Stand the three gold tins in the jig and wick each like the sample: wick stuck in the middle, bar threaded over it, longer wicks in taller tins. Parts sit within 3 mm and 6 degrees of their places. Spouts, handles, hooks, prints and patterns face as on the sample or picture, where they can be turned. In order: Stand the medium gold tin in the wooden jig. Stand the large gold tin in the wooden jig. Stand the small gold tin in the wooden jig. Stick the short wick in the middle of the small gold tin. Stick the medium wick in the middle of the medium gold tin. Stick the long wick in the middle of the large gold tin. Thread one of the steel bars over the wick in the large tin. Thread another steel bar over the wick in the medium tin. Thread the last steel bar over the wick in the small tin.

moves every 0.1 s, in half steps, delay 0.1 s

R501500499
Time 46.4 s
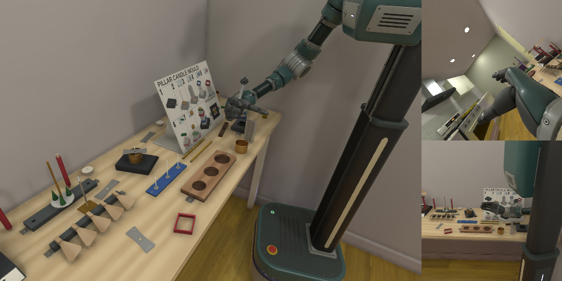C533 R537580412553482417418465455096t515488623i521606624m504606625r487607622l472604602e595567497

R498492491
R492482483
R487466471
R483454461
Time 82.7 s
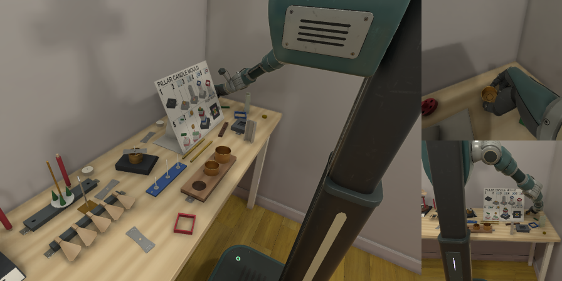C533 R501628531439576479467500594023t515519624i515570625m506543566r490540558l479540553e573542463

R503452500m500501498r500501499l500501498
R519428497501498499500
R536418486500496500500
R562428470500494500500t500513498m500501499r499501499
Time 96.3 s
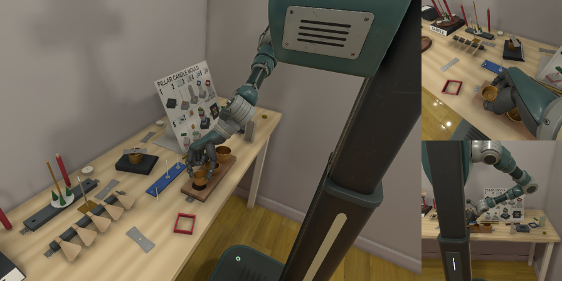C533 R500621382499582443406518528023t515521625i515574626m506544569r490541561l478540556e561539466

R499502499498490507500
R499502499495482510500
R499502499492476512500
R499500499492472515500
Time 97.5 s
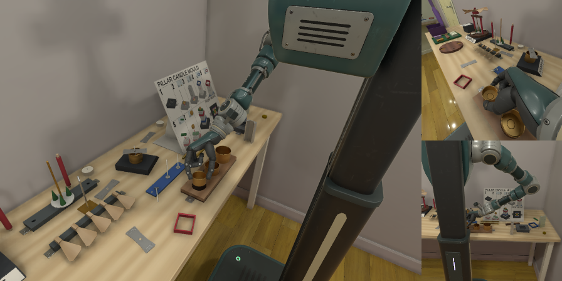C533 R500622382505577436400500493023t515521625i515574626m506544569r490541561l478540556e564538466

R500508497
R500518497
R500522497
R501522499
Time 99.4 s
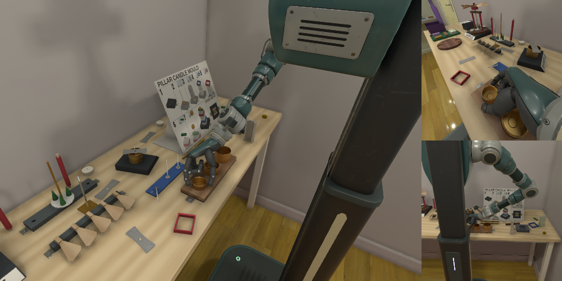C533 R500628382505577436400500493037t516511625i515583625m506544572r490541563l478540557e566543463

Rt498496499i500503500
Rt498500500i500499500m500500501r500499503l501499502
Rt499506500i500495500r500499501l501499501
Rm500500498r500500499l501500499
Rm500500497r499500497l500500498
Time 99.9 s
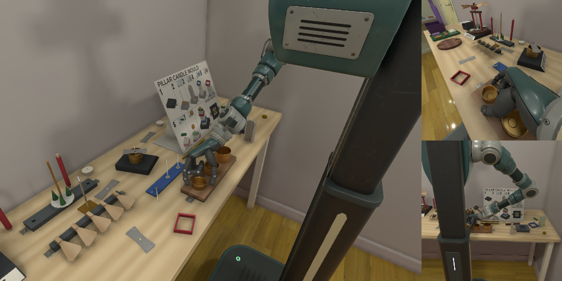C533 R500628382505577436400500493039t516509624i515584625m506544574r491540566l479539559e566543463

R501494499t499504500i500497500m500500497l500500498
R501480499m500500497r500500498l500501498
R499464499t500498501i500501501m500500503r500500502l500500502
R499454499l500500502
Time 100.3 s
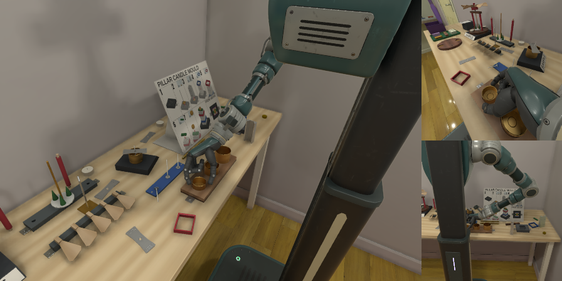C533 R500626382505577436400500493031t515516624i515579625m506544570r490540563l479539557e566542464

R500458497t500497500
R502472496r500500502
R500488497l501500501
Rr500500501
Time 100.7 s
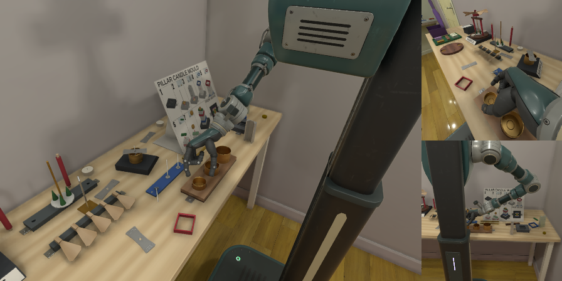C533 R500618382505577436400500493035t515512624i515581626m506544574r490540566l478539559e564536468

hold
Rt500501500i500499499
R497498494506500500500t500507500i500493499
R492496491513498502500t500512500i500488500
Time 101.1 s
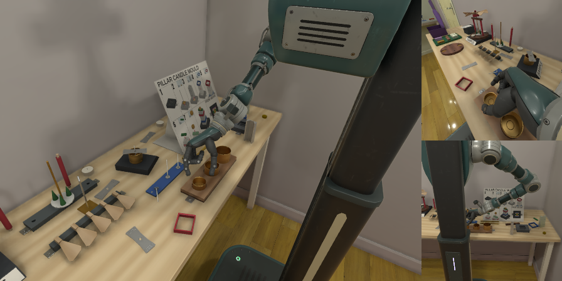C533 R500618382505577437400500493032t515514624i515579625m506544574r490540566l479539560e563535468

R485494487522496504500t500511500i500488500
R481494485529496505500t500510500i500489500
R478494482535496506500t500509500i500495500
R480496481538496506500t500505500i500496500
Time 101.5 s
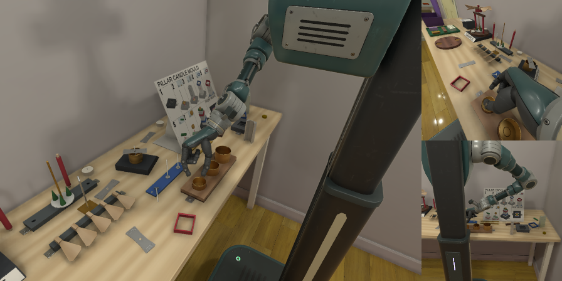C533 R496617381503587451400499491014t515526624i515566625m506544574r490540566l479539560e554533469

R480496481538494506500t500503500i500496500e422496480
R478498482538494506500i500498500
R477498481539496507500t500503499i500497499m500500498r500500498l500500498
R478500479539496507500t500502500i500499500m499500500r500500499l500499500
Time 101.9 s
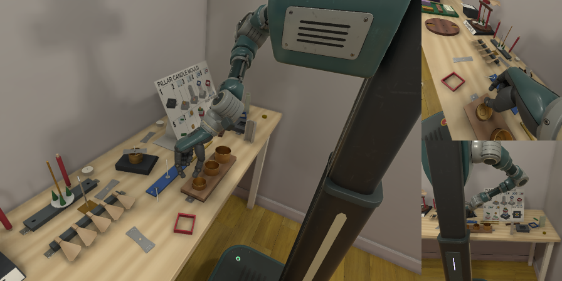C533 R491617378500598480401497486008t515530624i515563625m506544574r490540566l479539559e535534462

R478502479538494506500t500503499i500497499m500500499l500500499
R477504481538494506500m500500498r500500499l500500499e433512448
R477506481538496506500t500499500i500501500m500500501r500500501l500500501
R477508478539496507500t500501500i500499500m500499500r500500499l501500500
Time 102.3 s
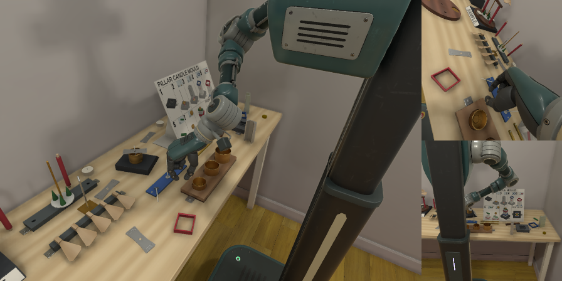C533 R485618375496600508402497481004t516533623i516560624m506544572r490540565l479539559e521537452

R480510478539496507500m500500499r500501498l500500499
R478510479538496506500m500500497l500500498e476534438
R477512481538496506500t500501500r500501498l500500498e497546440
R480514481538496506500t499498501i499503501m500500502r500500502l500500502e510552440
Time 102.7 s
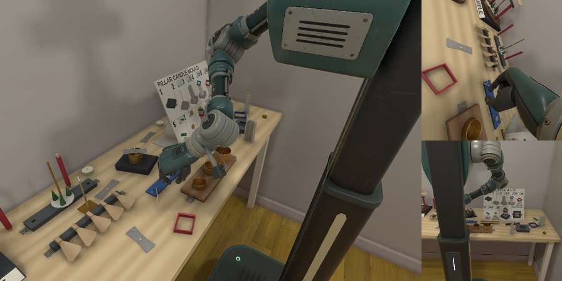C533 R481620372491594532402499478003t516534624i516559624m506543571r490541563l478539558e515542441

R480514481538494506500m500500502r500499503l500500502e515552437
R477516481536494507500i500502501m500500502e518550437
R477518481538496509500m500500502e520548433
R478520482538496509500e514538430
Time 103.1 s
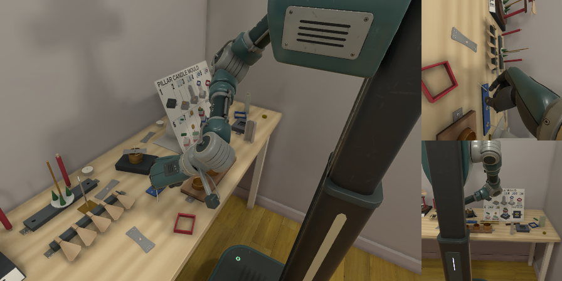C533 R475623369485580559403501474006t515531625i516562626m506543573r490540566l478539559e519555424

R481520482535496506500e510528437
R484518485529496505500e511524444
R488514487522496504500e513520458
R492510491514496503500e512514472
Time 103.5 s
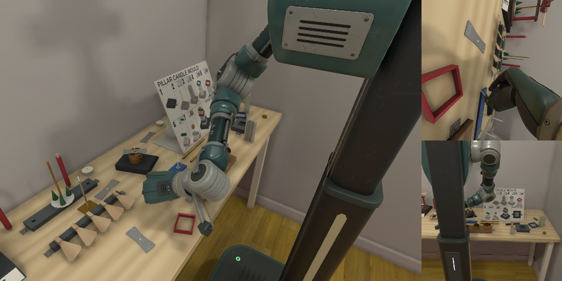C533 R472626367481565573404504472006t515531625i516562626m506543574r490540566l478539559e521560414

R496504496507498502500
hold
hold
hold
hold
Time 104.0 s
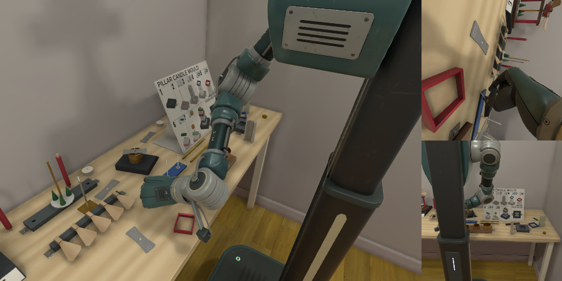C533 R471627367480562576404504471006t515531625i516562626m506543574r490540566l478539559e522561410

R501502499
hold
R503502500
hold
R501500499
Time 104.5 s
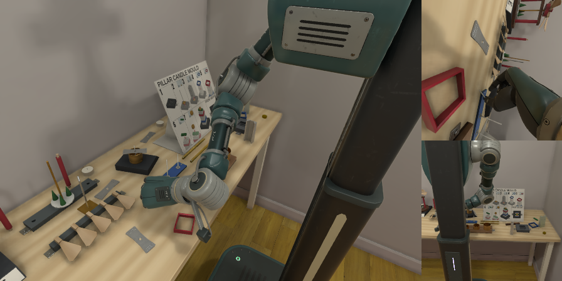C533 R471627367480562576404504471006t515531625i516562626m506543574r490540566l478539559e523561410

hold
R500502500
R500512506e510506499
R498520510e517510501
R498520507e517512498
